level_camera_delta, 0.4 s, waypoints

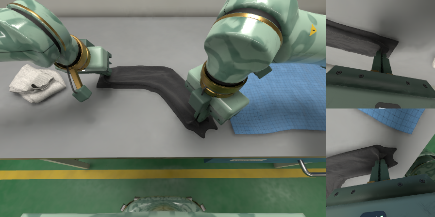R 95 302 153, -1 100 -1, 54 0 -84, 2. L -178 299 301, 8 86 50, -100 7 3, 3. Base. Head 0 60. Camera 473, 0 87 50, 100 0 0

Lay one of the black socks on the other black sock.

R502503495500500500502 L494502495500500500501 B500500500 E500499
